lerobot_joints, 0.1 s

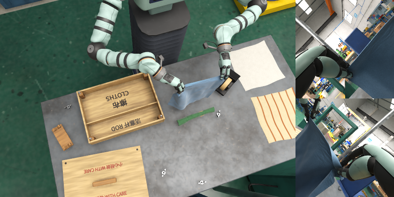R joints 47 47 -31 108 65 -56 33, 561 -106 1132, 39 31 -86, 68 53 50, 0, tips 13 38 103, 18 50 105, 3 39 104. L joints 55 51 -51 118 27 -75 91, 561 110 1132, 61 -13 -79, -77 17 -62, 0, tips 12 -35 106, 19 -43 106, 2 -40 106. Torso joints 337. Base. Camera 849 -361 2091, -29 10 -95, 31 95 1
{"right_j1.pos": 46.9, "right_j2.pos": 46.6, "right_j3.pos": -30.6, "right_j4.pos": 107.5, "right_j5.pos": 64.9, "right_j6.pos": -56.3, "right_j7.pos": 32.8, "right_grip.pos": 0, "right_thumb_x.pos": 13.1, "right_thumb_y.pos": 37.8, "right_thumb_z.pos": 103.3, "right_index_x.pos": 18.1, "right_index_y.pos": 50.3, "right_index_z.pos": 104.6, "right_middle_x.pos": 3.4, "right_middle_y.pos": 38.6, "right_middle_z.pos": 104.3, "left_j1.pos": 55.3, "left_j2.pos": 50.9, "left_j3.pos": -51.3, "left_j4.pos": 117.7, "left_j5.pos": 27.4, "left_j6.pos": -74.8, "left_j7.pos": 91.1, "left_grip.pos": 0, "left_thumb_x.pos": 12.0, "left_thumb_y.pos": -35.2, "left_thumb_z.pos": 105.7, "left_index_x.pos": 18.7, "left_index_y.pos": -42.6, "left_index_z.pos": 105.7, "left_middle_x.pos": 2.5, "left_middle_y.pos": -39.8, "left_middle_z.pos": 106.1, "t1.pos": 337.0, "forward.pos": 0.0, "left.pos": 0.0, "turn_left.pos": 0.0}

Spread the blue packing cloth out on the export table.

{"right_j1.pos": 46.9, "right_j2.pos": 46.6, "right_j3.pos": -30.6, "right_j4.pos": 107.5, "right_j5.pos": 65.0, "right_j6.pos": -56.2, "right_j7.pos": 32.8, "right_grip.pos": 0, "right_thumb_x.pos": 14.1, "right_thumb_y.pos": 44.8, "right_thumb_z.pos": 100.5, "right_index_x.pos": 17.6, "right_index_y.pos": 46.0, "right_index_z.pos": 103.0, "right_middle_x.pos": 3.7, "right_middle_y.pos": 37.5, "right_middle_z.pos": 103.7, "left_j1.pos": 55.3, "left_j2.pos": 50.9, "left_j3.pos": -51.3, "left_j4.pos": 117.8, "left_j5.pos": 27.5, "left_j6.pos": -74.8, "left_j7.pos": 91.1, "left_grip.pos": 0, "left_thumb_x.pos": 13.7, "left_thumb_y.pos": -49.5, "left_thumb_z.pos": 101.3, "left_index_x.pos": 16.6, "left_index_y.pos": -31.4, "left_index_z.pos": 101.6, "left_middle_x.pos": 3.4, "left_middle_y.pos": -35.6, "left_middle_z.pos": 104.0, "t1.pos": 337.0, "forward.pos": -0.1, "left.pos": 0.0, "turn_left.pos": 0.0}
